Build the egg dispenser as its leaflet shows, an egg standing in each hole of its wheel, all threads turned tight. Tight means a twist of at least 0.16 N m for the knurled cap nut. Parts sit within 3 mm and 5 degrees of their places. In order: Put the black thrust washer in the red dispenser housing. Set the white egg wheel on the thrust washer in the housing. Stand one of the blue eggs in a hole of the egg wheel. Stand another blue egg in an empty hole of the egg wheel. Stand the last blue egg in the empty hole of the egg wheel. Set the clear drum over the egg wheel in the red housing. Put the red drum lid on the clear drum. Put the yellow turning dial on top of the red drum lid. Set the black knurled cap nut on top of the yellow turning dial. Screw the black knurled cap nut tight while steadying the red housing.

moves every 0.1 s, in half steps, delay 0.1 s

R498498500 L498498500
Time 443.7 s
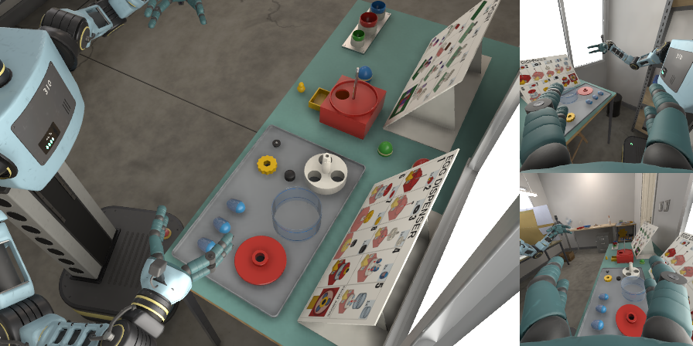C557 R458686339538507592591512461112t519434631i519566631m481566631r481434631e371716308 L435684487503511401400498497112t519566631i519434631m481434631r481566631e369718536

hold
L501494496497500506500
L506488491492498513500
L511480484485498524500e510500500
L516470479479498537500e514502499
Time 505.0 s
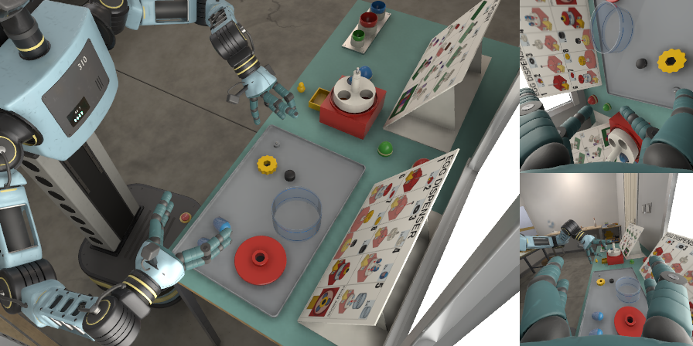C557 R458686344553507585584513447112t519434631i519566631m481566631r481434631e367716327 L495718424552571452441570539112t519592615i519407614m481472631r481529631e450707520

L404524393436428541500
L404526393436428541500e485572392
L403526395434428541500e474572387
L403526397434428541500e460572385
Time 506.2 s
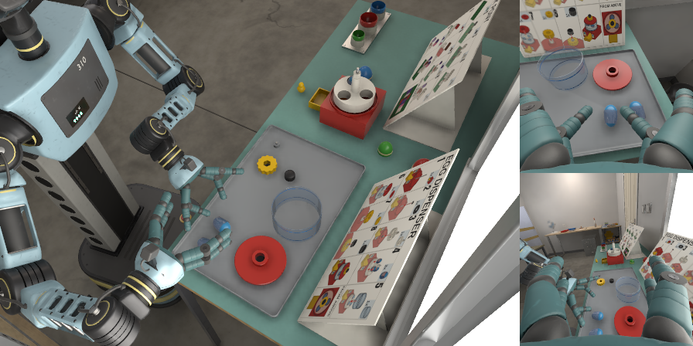C557 R458686344553507585584513447112t519434631i519566631m481566631r481434631e367716327 L457739382564558449436503423112t519592615i519407614m481472631r481528631e429737480

hold
hold
hold
hold
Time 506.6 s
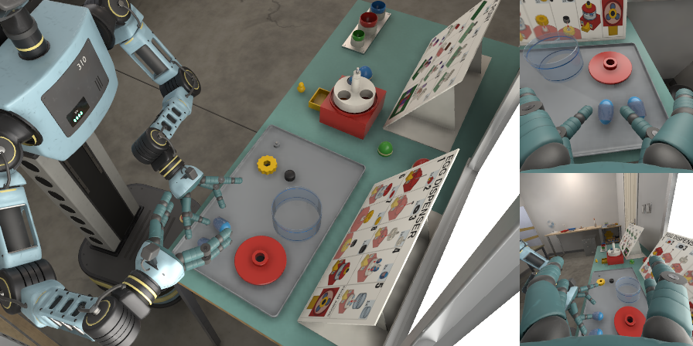C557 R458686344553507585584513447112t519434631i519566631m481566631r481434631e367716327 L456746381564558449437501422112t519592615i519407614m481472631r481528631e426740482

hold
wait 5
L501514504500504500500
L503530507500508500500
L503544507500510500500
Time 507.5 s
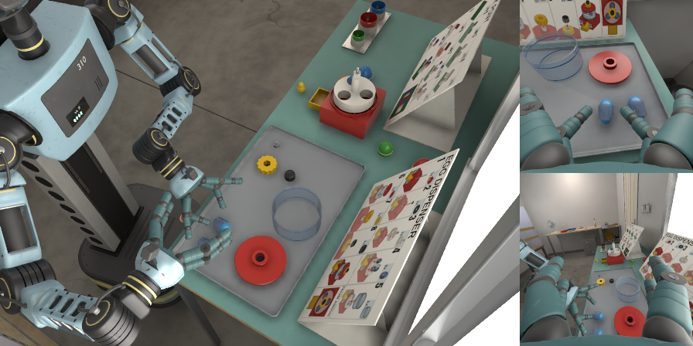C557 R458686344553507585584513447112t519434631i519566631m481566631r481434631e367716327 L456748382563558448436501423112t519592615i519407614m481472631r481528631e426740483

L501550504
L499552504
L498548502e496506513
L498534502
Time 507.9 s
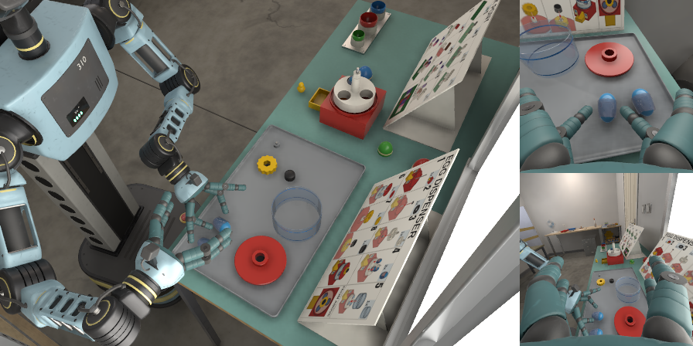C557 R458686344553507585584513447112t519434631i519566631m481566631r481434631e367716327 L456756382561558446434501425112t519592615i519407614m481472631r481528631e424742486

hold
hold
hold
hold
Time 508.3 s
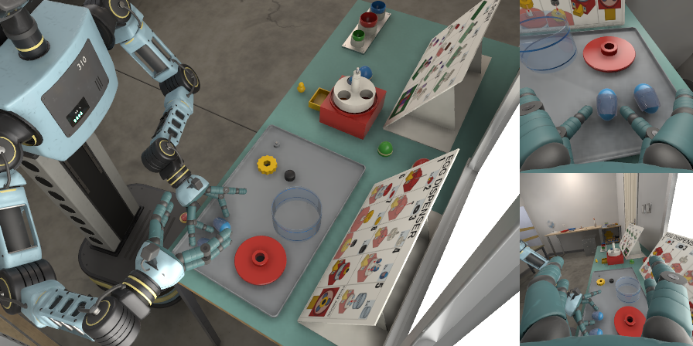C557 R458686344553507585584513447112t519434631i519566631m481566631r481434631e367716327 L456758382561558446434501425112t519592615i519407614m481472631r481528631e424742487

Lm500508500r500493500
Lm500509500r500492501
Lm500510499r500490499
Lm500511498r500489498
Lm500511498r500488497
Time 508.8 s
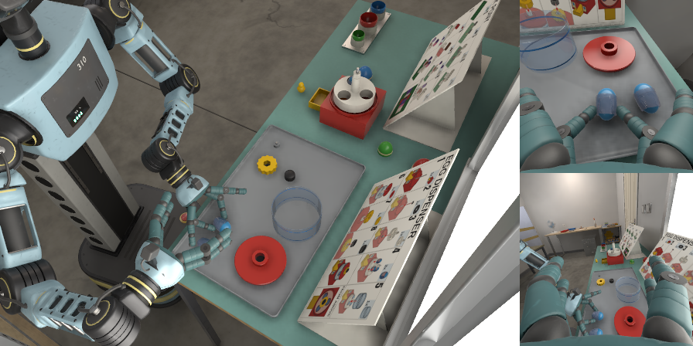C557 R458686344553507585584513447112t519434631i519566631m481566631r481434631e367716327 L456758382561558446434501425112t519592615i519407614m481479631r481522631e424742487

Lm500512497r500487496
hold
hold
hold
L499470504
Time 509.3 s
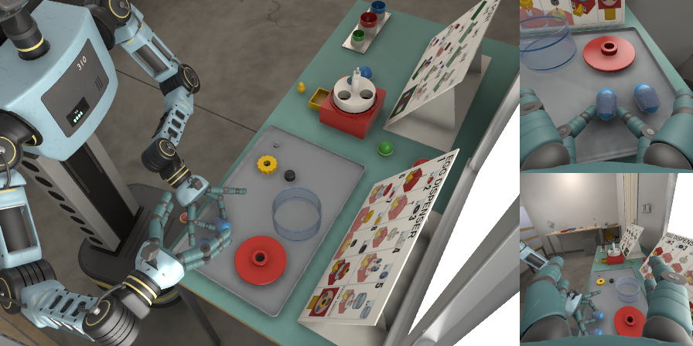C557 R458686344553507585584513447112t519434631i519566631m481566631r481434631e367716327 L456758382561558446434501425112t519592615i519407614m481480631r481520631e424742487

L499438504
L500400502e522482478
L500376502e528474467
L503362505503502496500e536464458
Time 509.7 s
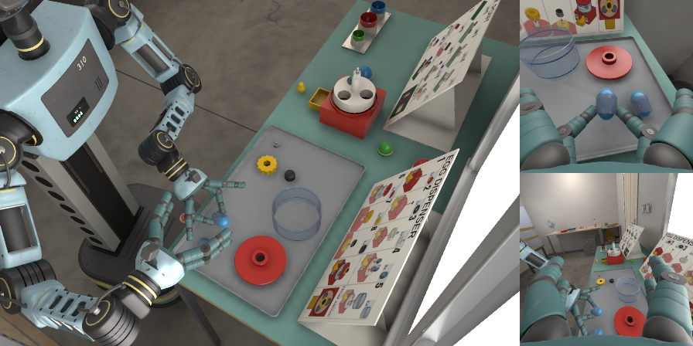C557 R458686344553507585584513447112t519434631i519566631m481566631r481434631e367716327 L456746382561558446433500425112t519592615i519407614m481480631r481520631e427740484

L512360514509504494500e542456457
L532374534528512483500
L555394555545520474500
L578420575563528465500
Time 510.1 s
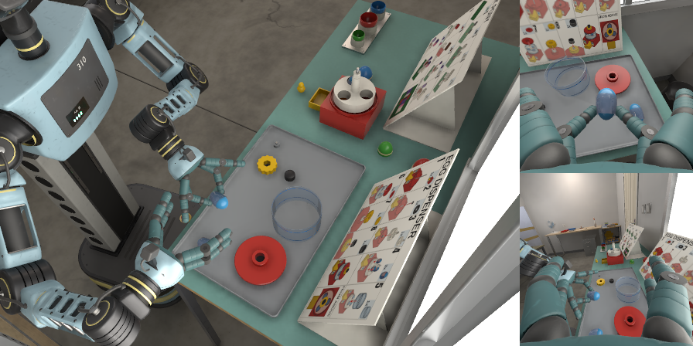C557 R458686344553507585584513447112t519434631i519566631m481566631r481434631e367716327 L461726386563559449430514430112t519592615i519407614m481480631r481520631e435732479

L592444588574532463500
L599458593580536464500e576420552
L602464598583538468500
L602468600584540473500
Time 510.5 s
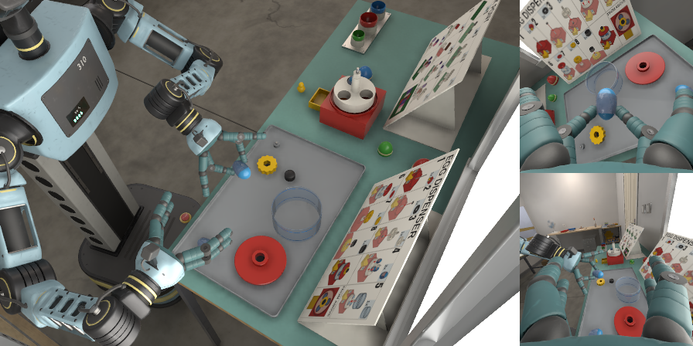C557 R458686344553507585584513447112t519434631i519566631m481566631r481434631e367716327 L476718400567565463426553458112t519592615i519407614m481480631r481520631e447720486

L601470602584542477500
L601472602581544482500
L599472602580544486500
L599472603579544492500
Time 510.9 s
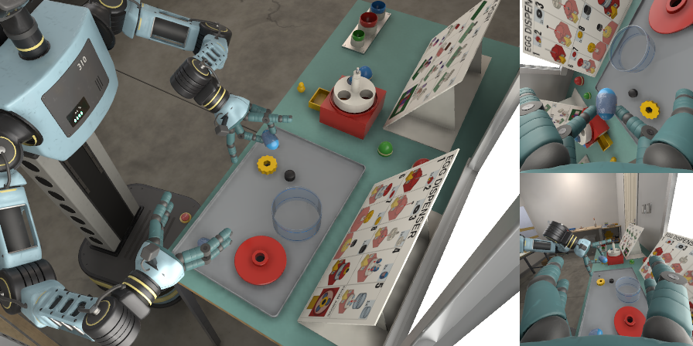C557 R458686344553507585584513447112t519434631i519566631m481566631r481434631e367716327 L492714416568570478429570504112t519592615i519407614m481480631r481520631e454709497

L597472605576546496500
L596476607575548500500e514432557
L596480607573548501500
L596484609570550505500
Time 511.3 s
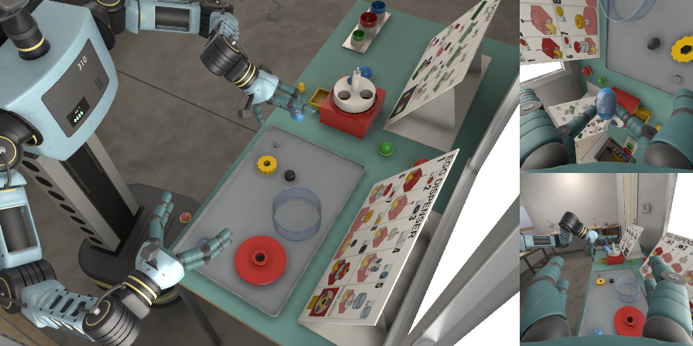C557 R458686344553507585584513447112t519434631i519566631m481566631r481434631e367716327 L508711432565576492437559550112t519592615i519407614m481480631r481520631e456698506

L596488609568550508500
L596492609567552512500
L596496609565552514500
L596502609562552515500
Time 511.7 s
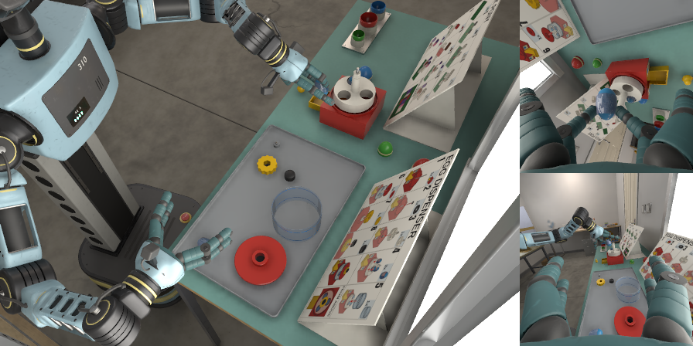C557 R458686344553507585584513447112t519434631i519566631m481566631r481434631e367716327 L523710449559580503454531583112t519592615i519407614m481480631r481520631e456691511

L590514606558552517500
L572546586546542516500
L550580562530530512500
L526602535517516505500
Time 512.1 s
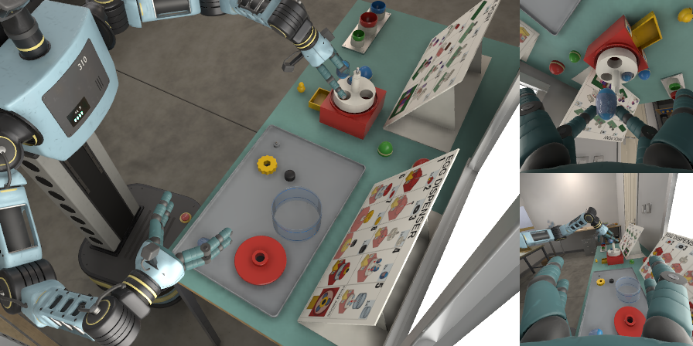C557 R458686344553507585584513447112t519434631i519566631m481566631r481434631e367716327 L536715464554584511474504597112t519592615i519407614m481480631r481520631e456689513

L511600516508508501500
L501572506e497520504
Le500508500
hold
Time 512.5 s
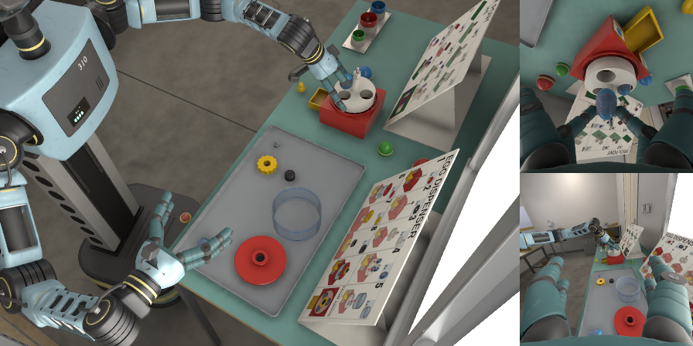C557 R458686344553507585584513447112t519434631i519566631m481566631r481434631e367716327 L538728466553584512478500597112t519592615i519407614m481480631r481520631e456693514

hold
L498500502500500500500
hold
L500502502
L498516500
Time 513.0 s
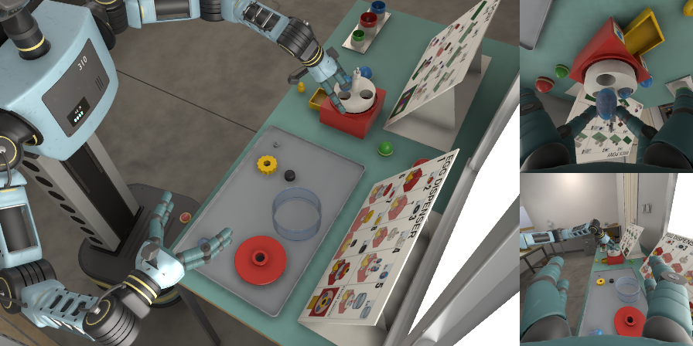C557 R458686344553507585584513447112t519434631i519566631m481566631r481434631e367716327 L538729466553584512478500597112t519592615i519407614m481480631r481520631e455693514

L498532500
L498546500
L498550500
L498546500
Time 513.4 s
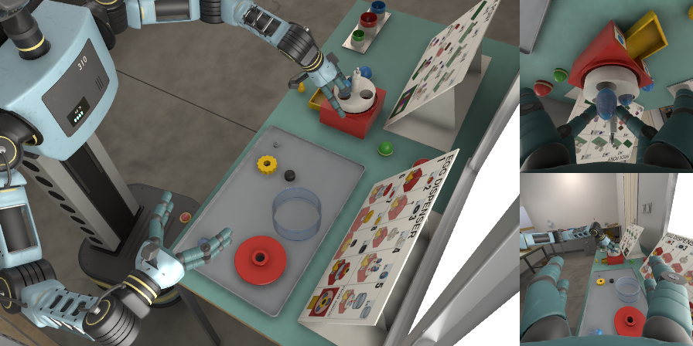C557 R458686344553507585584513447112t519434631i519566631m481566631r481434631e367716327 L538735466553584512477500597112t519592615i519407614m481480631r481520631e455695514

L498536502
hold
L498510502
hold
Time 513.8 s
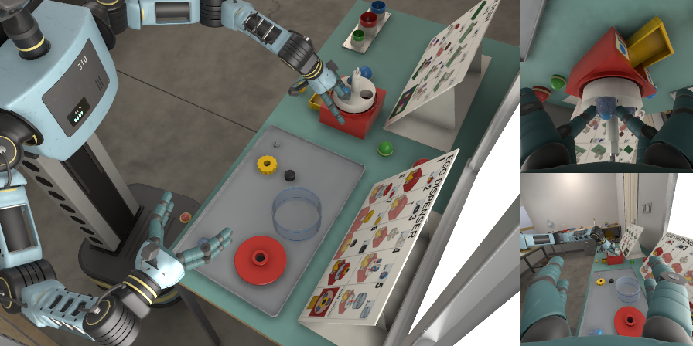C557 R458686344553507585584513447112t519434631i519566631m481566631r481434631e367716327 L538740466553584512478500597112t519592615i519407614m481480631r481520631e455697514

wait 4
L496498499
hold
hold
hold
